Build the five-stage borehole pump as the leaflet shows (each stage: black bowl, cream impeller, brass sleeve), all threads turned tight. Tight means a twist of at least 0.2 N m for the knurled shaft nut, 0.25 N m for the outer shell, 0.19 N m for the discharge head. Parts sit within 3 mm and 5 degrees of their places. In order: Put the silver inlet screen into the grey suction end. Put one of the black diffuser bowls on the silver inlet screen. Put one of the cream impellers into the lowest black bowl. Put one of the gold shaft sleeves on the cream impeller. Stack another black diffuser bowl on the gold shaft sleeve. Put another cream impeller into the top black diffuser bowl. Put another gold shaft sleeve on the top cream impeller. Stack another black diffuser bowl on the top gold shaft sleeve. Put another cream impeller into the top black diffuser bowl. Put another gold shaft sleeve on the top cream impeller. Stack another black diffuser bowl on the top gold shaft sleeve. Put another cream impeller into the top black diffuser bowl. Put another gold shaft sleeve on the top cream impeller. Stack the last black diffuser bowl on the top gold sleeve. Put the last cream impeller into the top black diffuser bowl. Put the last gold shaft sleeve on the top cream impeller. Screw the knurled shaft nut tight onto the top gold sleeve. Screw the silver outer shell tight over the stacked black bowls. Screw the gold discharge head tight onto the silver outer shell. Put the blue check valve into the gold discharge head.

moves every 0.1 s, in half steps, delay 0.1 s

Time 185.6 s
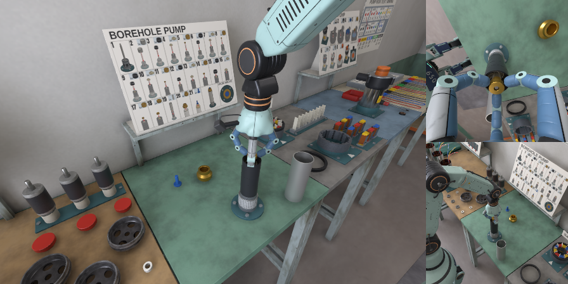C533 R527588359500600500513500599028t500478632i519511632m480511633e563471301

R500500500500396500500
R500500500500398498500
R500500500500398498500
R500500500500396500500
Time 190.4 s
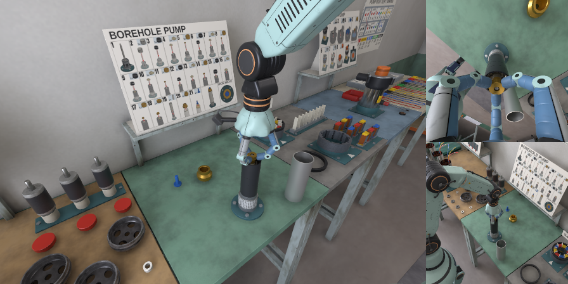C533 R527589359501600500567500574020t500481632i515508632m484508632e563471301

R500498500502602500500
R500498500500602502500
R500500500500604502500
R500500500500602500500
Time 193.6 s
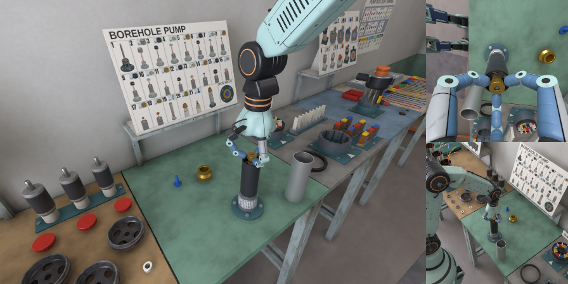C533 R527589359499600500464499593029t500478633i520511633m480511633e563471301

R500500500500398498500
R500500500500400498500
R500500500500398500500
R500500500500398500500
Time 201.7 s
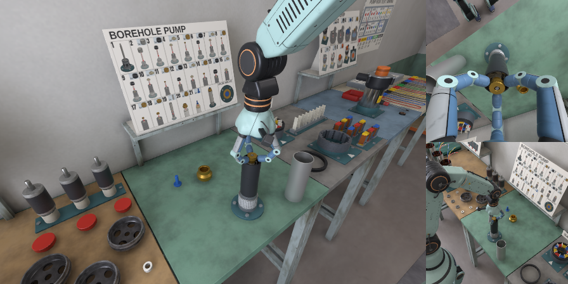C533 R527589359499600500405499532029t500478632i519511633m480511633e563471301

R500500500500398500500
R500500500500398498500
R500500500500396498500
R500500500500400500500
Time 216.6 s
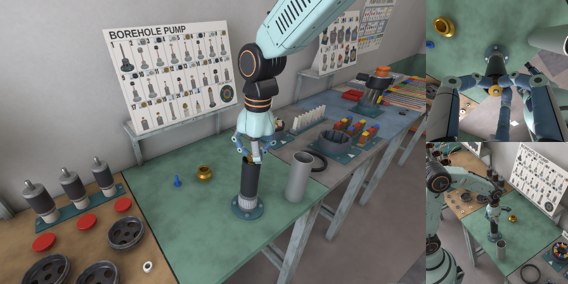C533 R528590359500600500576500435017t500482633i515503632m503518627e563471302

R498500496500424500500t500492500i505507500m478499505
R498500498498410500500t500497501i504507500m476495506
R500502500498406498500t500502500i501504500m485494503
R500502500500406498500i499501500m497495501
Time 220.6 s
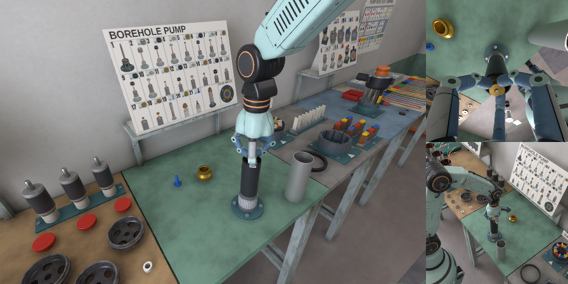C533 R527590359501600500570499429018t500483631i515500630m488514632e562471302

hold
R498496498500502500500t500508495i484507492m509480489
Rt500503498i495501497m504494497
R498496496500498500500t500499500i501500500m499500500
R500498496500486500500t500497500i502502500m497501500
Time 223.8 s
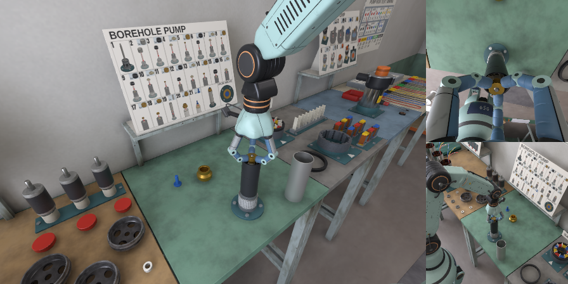C533 R527590359500600500595500530018t500483632i515507632m486511632e563471301

R500496498500520500500
R500496498500542500500
R500496498500564500500m514484486
R498496498500584500500
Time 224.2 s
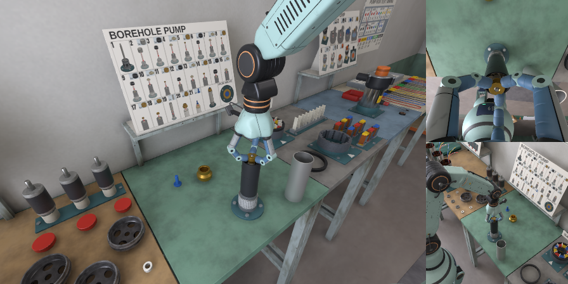C533 R527590358500600500600500502018t500483632i516505632m489513631e563471301

R500496500500592500500i479496486m511481486
R500496498500584500500
R498494496500552500500i481502488m508476486
Ri481504489m506474486
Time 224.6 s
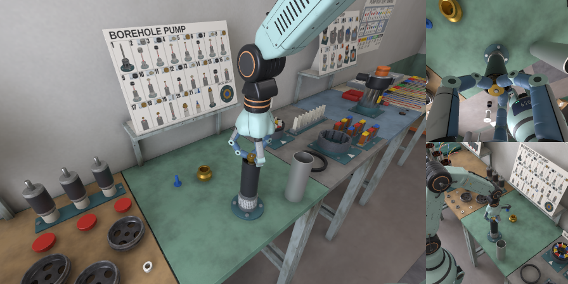C533 R527590359500600499587499450017t500483631i515500631m492517631e563471302

R498494496502506498500
Rt500512492i480507488m506473485
hold
R498496498500504500500i478508488m509476485
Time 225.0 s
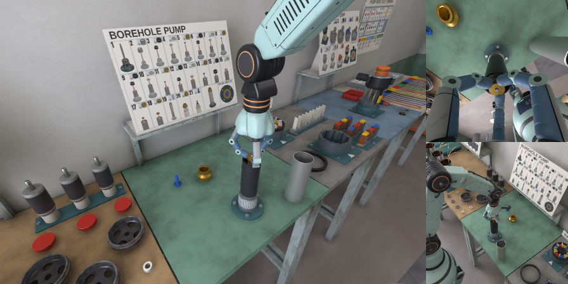C533 R527590359501600500584499446017t500484631i515500631m487513631e562471302

R498496498500526500500
R500496496500544500500
R500496496500534500500i477509487
hold
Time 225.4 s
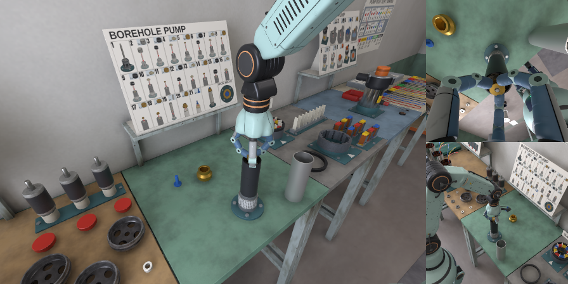C533 R527590359500600499572499431018t500484631i516499631m487513632e562471302

hold
R500496498502502500500t500509494i482507490m510481488
R500496498502498500500t500503498i495500497m504494497
R500496496500488500500t500499500i501500500m499500500
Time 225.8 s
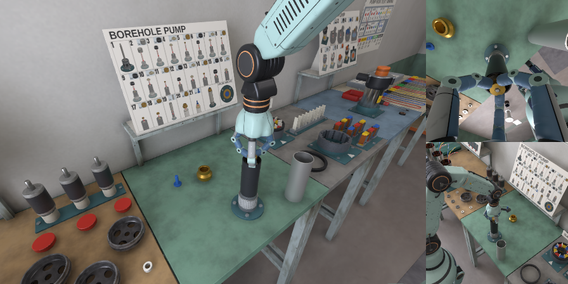C533 R527590359500600499571499430018t500484631i516499631m487513632e562471302

R500496498500478500500t500497500i502502500m497501500
R500498500500462500500t500495500i503504500m495502500
R500498498500446500500
R500500498500428500500t500498500m499500500
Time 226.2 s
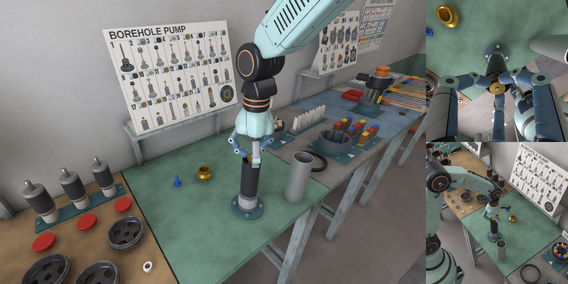C533 R527589358500600499586499449026t500479632i520501632m484515632e563471302

R500500500500410500500
R500500500500404500500
R500500500500402500500
R500500500500402500500i501503500m499499500
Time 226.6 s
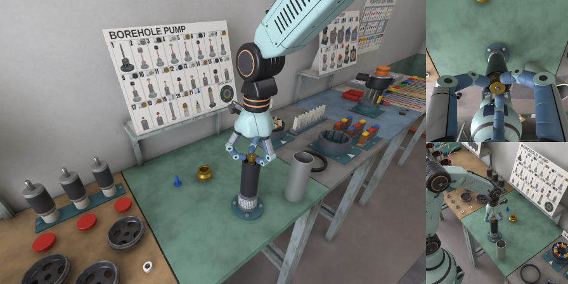C533 R527589358500600500599500514027t500478632i521502632m484515632e563471301

R500500500500404500500i500506501m498498501
R502500500500402500500t500500501i499507501m498497501
R502500500500408498500i499506501m498498501
R500500500500444500500
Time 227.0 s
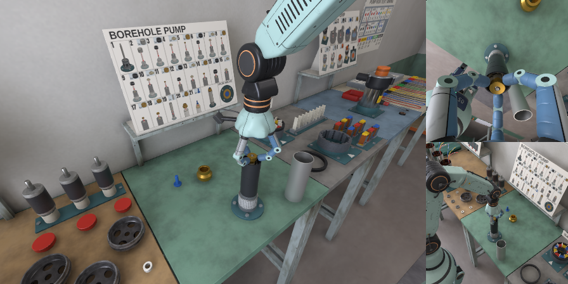C533 R527589358500600500563500577028t500478632i520508632m482512633e563471301

R498500500500482500500t500499500m499499500
Ri500501500
hold
hold
hold
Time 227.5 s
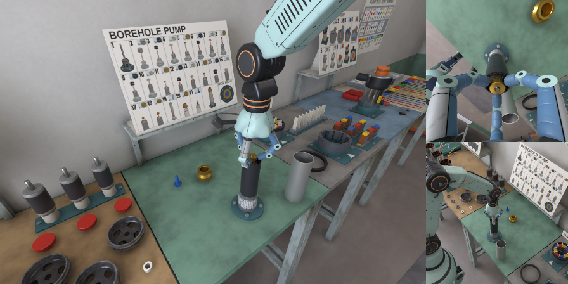C533 R527589358500600501550499586029t500477632i520511633m481511633e563471301

R500502502
hold
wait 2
R502500500500502500500t500505500i495498500m505497500
R502500500500506500500
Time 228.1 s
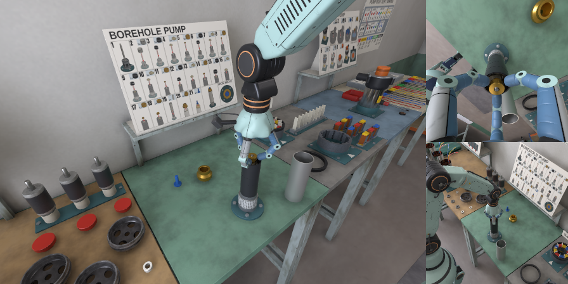C533 R527590359500600501550499586029t500477632i520511633m481511633e563471301

R500500500500514500500t500505500
R498500500500524500500t500499500m500500499
R500500500500540500500t500504497i493496495m508495495
R500500500500556500500t500509493i486492489m515490488
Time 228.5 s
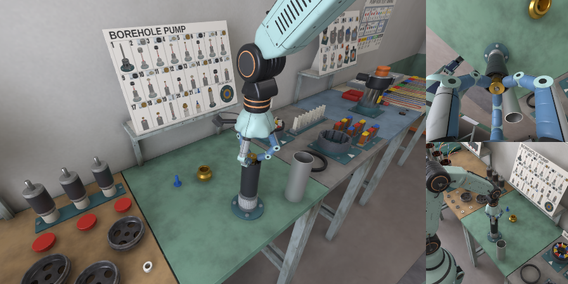C533 R527590358500600501560499580022t500481633i516510633m484510634e563471301

R500500500500578500500t500514491i482490485m519487484
R498500500500588500500m517487485
R498498500500558500500i481494487m515486487
Rt500508495i485499492m510486491
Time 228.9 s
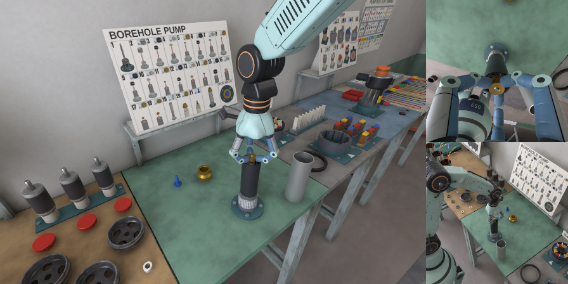C533 R527590359501600500593499538018t500483631i516504631m488512631e562471302

Rt500508495i484500491m509484490
Rt500510494i482500490m511482488
R500498500502504500500t500511493i480499488m512481486
R500498500502520500500
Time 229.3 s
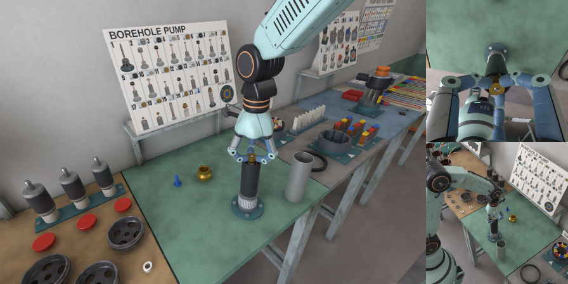C533 R527590359501600500596499529018t500483631i516503631m488513632e562471302

R500498500500540500500i480500488m512480486
R500498498500564500500i479501488
R500498498500586500500i479503488m511478486
R500498498502594500500
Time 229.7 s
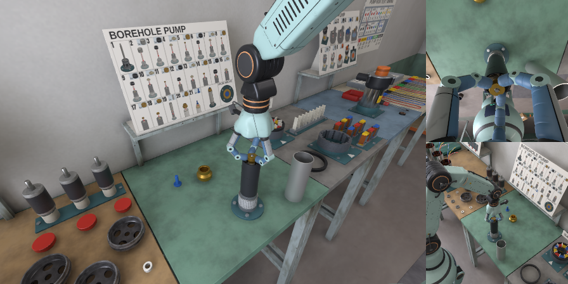C533 R527590359501600500600499493018t500483631i516501631m490515631e562471302

R500496496502588500500t500511493i480507489m508474486
R498496494502552500500i482507490m507473485
R496496494500520500500
Rt500512492i482507490m504472486
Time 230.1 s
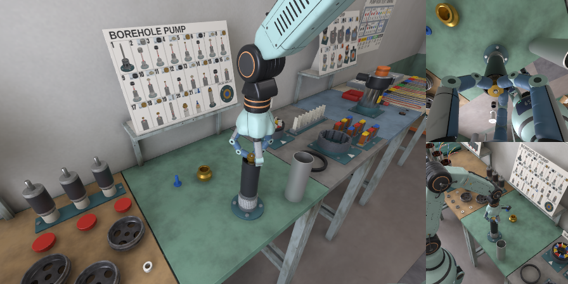C533 R528590359501600500585499447016t500483631i513501630m494517630e562472302

hold
R496496494t500509494i486504492m503478490
Rt500503498i496501498m502492497
Rt500499500i501500500m499501500
Rt500497500i502502500m497501500
Rt500495500i503503500m494501500
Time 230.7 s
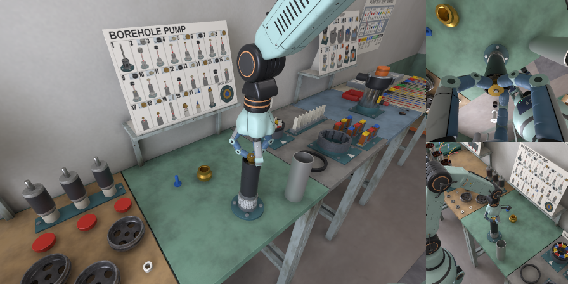C533 R527590359501600499584499445020t500482631i516501631m494519630e562471302

Rt500494501i505507500m490499501
Rt500497501i504510500m487495502
Ri503510501m491495502
R500498500i500505501m495495501
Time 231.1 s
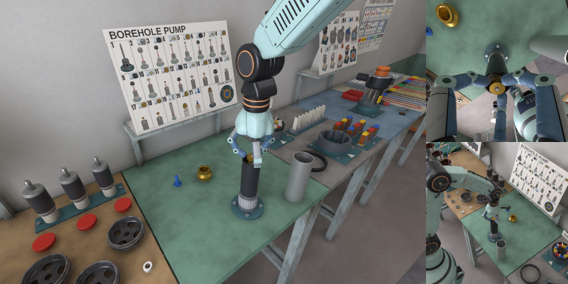C533 R527590358501600499584499445029t500476632i520507631m485517631e562471302

R500490500i499501501
R500482500m500498500
R500476500
R500476500
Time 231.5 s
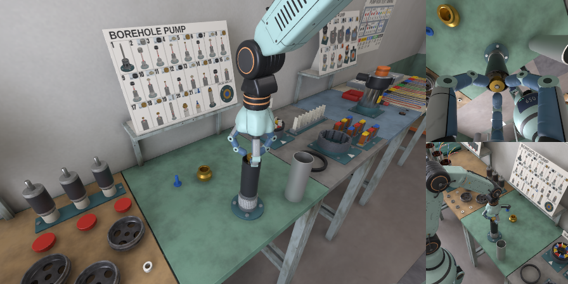C533 R527587358501600499584499445031t500477632i520512633m480512632e564471300

R500484500
hold
hold
hold
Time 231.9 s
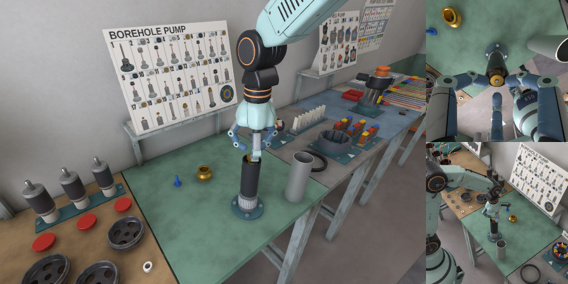C533 R527584358501600499584499445030t500477632i520512633m480512632e564470299

Rt500498502i502501502m498501502
Rt500486511i512507511m487507511
Rt500467516i531518516m469518516
Rt500456513i543525512m456525512
Rt500460504i538522503m462522503
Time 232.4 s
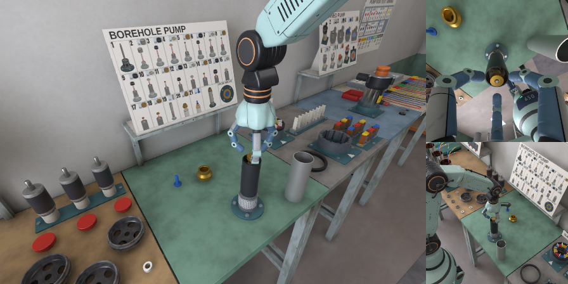C533 R527584358501600499584499445077t500454647i540523647m460523647e564470299

Rt500473498
Rt500486497
hold
hold
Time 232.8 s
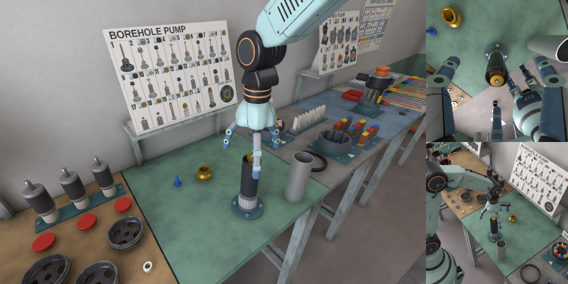C533 R527584358501600499584499445142t500420647i570540647m430540647e564470299

hold
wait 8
Rt500503500i498499500m504498500
Rt500520506i485491505m515491505
Rt500522507i485491505m515491505
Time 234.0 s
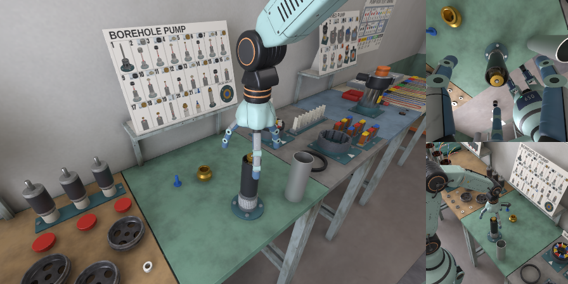C533 R527584358501600499584499445142t500419646i570541647m431540647e564470299

Rt500521505i485491504m515491504
Ri485491502m515491502
Rt500506500i488493501m513492501
Rt500505499i490494500m511494500
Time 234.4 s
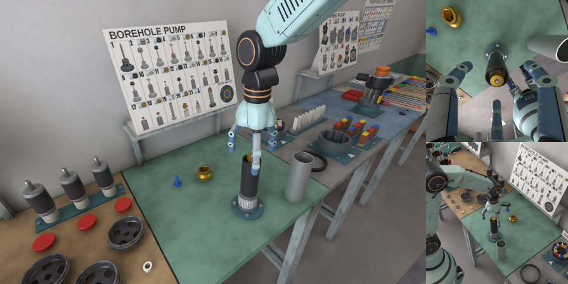C533 R527584358501600499584499445101t500443653i552530652m449530652e564470299

Rt500506499i492496499m508495499
Rt500507499i494497499m506496499
Rt500509498i494497498m506497498
Rt500509497i495497498m505497498
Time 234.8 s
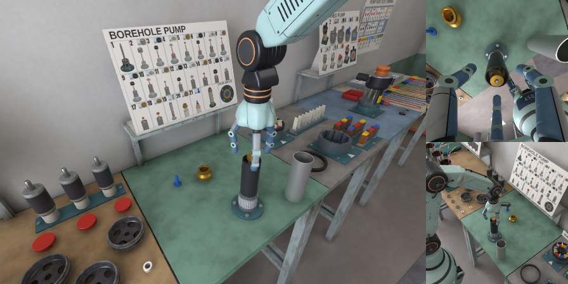C533 R527584358501600499584499445077t500452652i540523651m461522651e564470299

Rt500509497i495497498m505497498
R500500500500496500500t500504493i497498491m502499491
R500500500500480500500t500506489i492495483m507496483
R500500500500462500500t500507485
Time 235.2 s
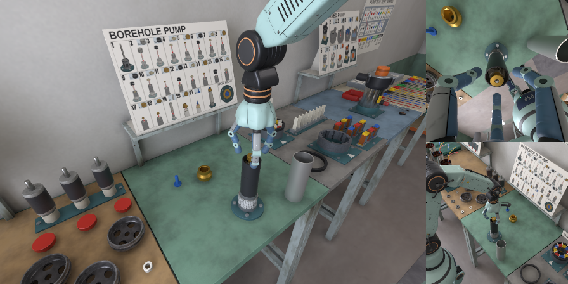C533 R527584358501600499584499446061t500461648i534520648m467519647e564470299

R500500500500444500500t500508489i493496491m506496491
R500500500500436500500t500507494i492496497m508496497
R500502500500446500500i496498499m505497499
R500504500500458500500t500503499i495497499m505498500
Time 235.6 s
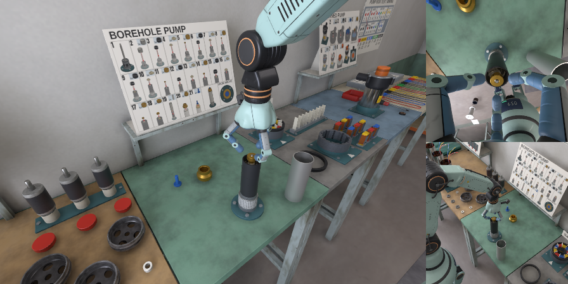C533 R527584358501600500598499483041t500471633i525514633m475514633e564470299

R500508500500464500500t500505500m502499500
R500512500500470500500t500499500i493496497m507496497
R500514502500474500500t500503500i499499500m501499500
R500514502500480500500t500504498i496497498m505497498
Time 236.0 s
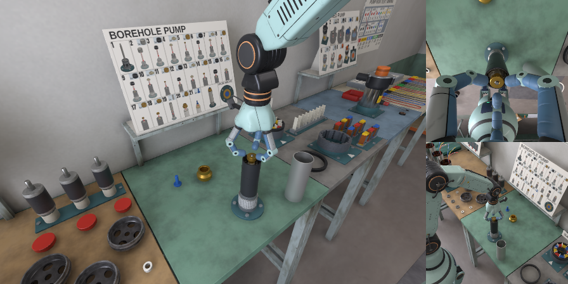C533 R527586358501600500599499511030t500475633i519511632m481511632e564470299

R500514500500490500500t500503500i502501502m498501502
R500512500
R500508500m497502502
R500506500
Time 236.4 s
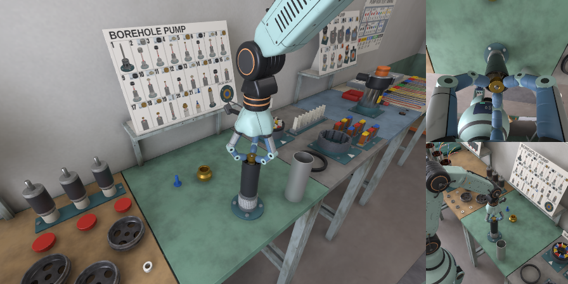C533 R527589359501600500598499521027t500477632i518510632m482511632e563471301

hold
hold
hold
Rt500506500i495497500m505497500
hold
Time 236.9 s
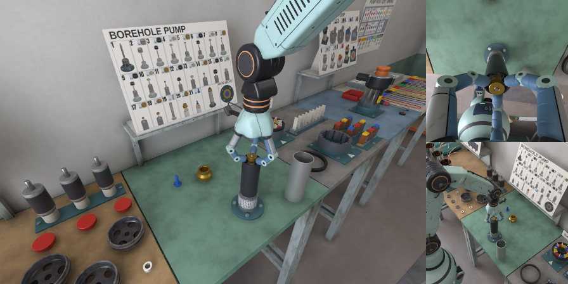C533 R527590359501600500598499520029t500477633i519511633m480512633e563471301

Rt500505500i495497500
Rt500500499i499500499m501499499
Rt500505496i492496494m508495494
Rt500510493i485492488m515491488
Rt500514491i481489485m520488484
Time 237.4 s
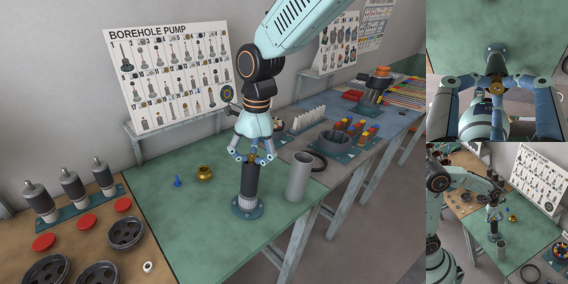C533 R527590359501600500598499520020t500482632i515509632m484510633e563471301

Rm518489485
Ri483490487m517489487
Rt500511493i485491489m515490489
R498498500500502500500t500508495i489493492m512492492
R498498500500508500500
R500498500500516500500t500509494i488492491m513491490
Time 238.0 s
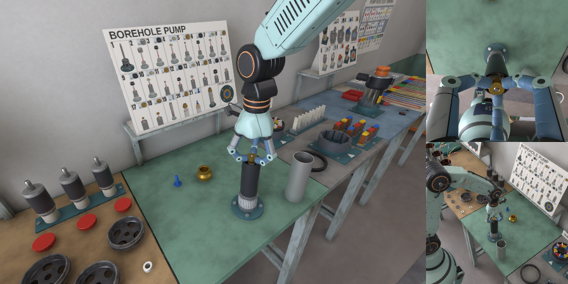C533 R527590359501600500598499519019t500482632i514509632m485510632e563471302

R500498500500524500500t500511493i486491489m515489488
R498498500500528500500t500512492i484491487m516488487
R498498500500528500500t500513491i482491486m516487486
R498498500500520500500m515486486
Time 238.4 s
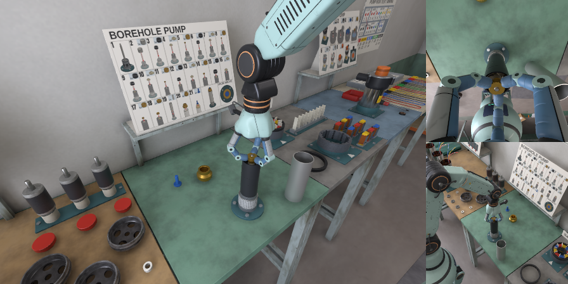C533 R527590358501600500600499502019t500482632i516507632m487511632e563471302

R498498502500510500500
hold
Rt500513492i480493487m513484487
hold
R500498502500504500500
R500498502500510500500i480494486
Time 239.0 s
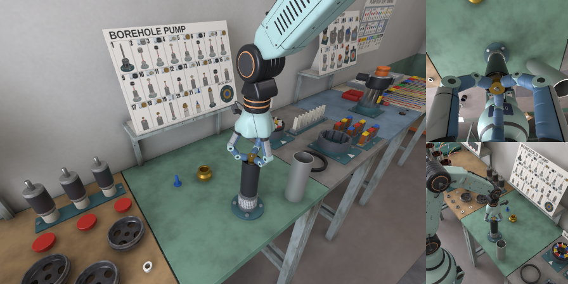C533 R527590358501600500600499495019t500483632i516506632m487511632e563471302

R498498502500516500500
R498498502500518500500
R500498502500516500500
hold
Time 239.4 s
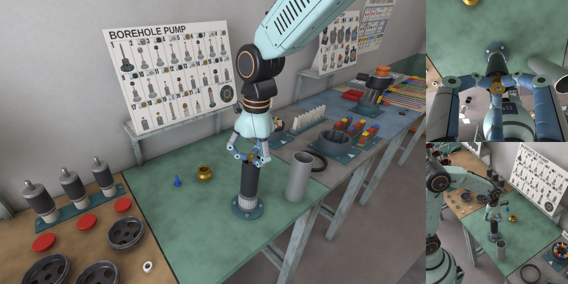C533 R527590358501600500599499486018t500483632i517506632m486508632e563471302

Ri478495485
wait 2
Rt500506496i488497494m507493494
Rt500499500i499500500m501500500
Rt500498500i501501500m498501500
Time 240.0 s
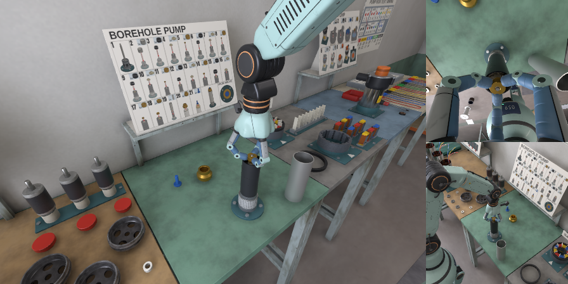C533 R527590358501600500599499483019t500482632i518506632m486508632e563471302

Rt500496500i503502500m497502500
Rm497501499
hold
hold
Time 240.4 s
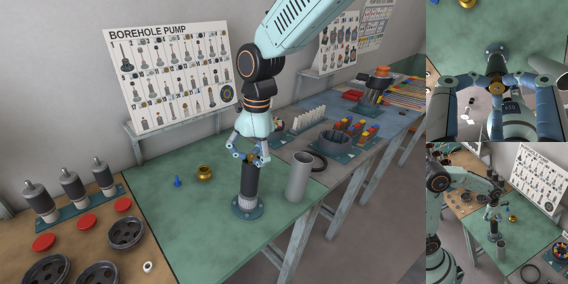C533 R527590358501600500598499482027t500478632i520507633m482511632e563471301

Ri500502500m499501500
R500496500i500503500m499501501
R500486500t500499501m499501501
R500478500i500502500
R500474500m499500500
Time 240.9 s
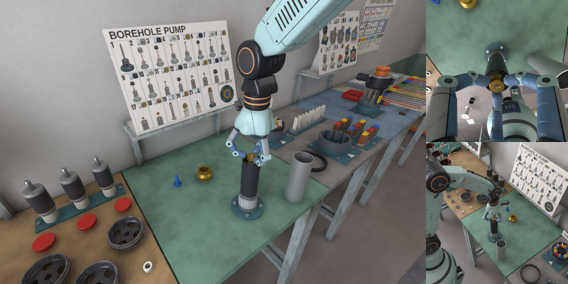C533 R527587358501600500598499482029t500477633i520510633m481512633e563471300

R500478500
hold
Ri500501500
hold
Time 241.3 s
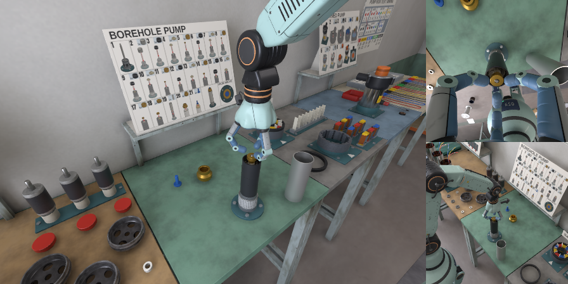C533 R527584358501600500598499482030t500477633i520511633m480511632e564470299

hold
Rt500498502i502501502m498501502
Rt500486510i512507511m487507511
Rt500467515i531518516m469518516
Rt500450511i543525511m456525511
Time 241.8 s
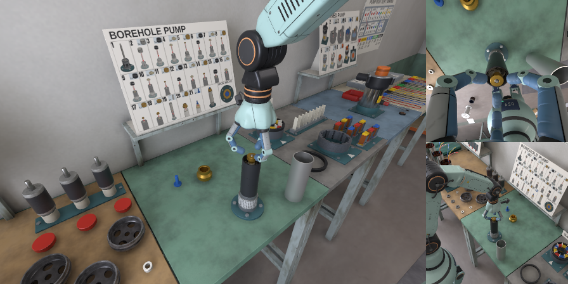C533 R527584358501600500598499482047t500469640i527516640m473515640e564470299

Ri538522503m462522503
Rt500474498
Rt500489498
hold
